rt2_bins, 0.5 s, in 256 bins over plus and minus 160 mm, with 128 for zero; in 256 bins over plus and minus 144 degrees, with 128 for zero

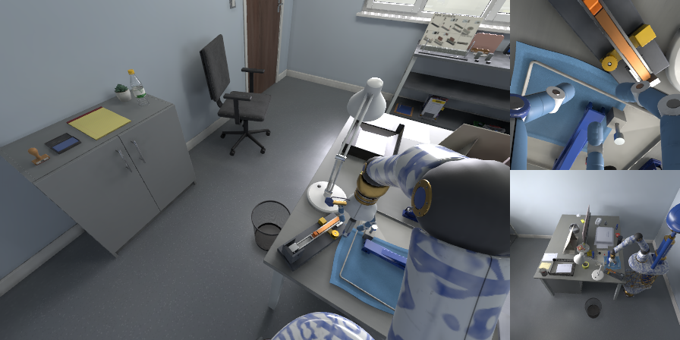R 478 119 128, -2 -3 -100, 99 -11 -2, 49, tips 0 -32 147, 28 16 146, -28 16 146. Base. Head 31 46. Camera 9 193 764, 59 36 -72, 52 -85 0

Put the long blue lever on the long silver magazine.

0 131 95 128 128 127 94 167 128 128 128 128 128 128 128 128 128 128 128 128 128 128
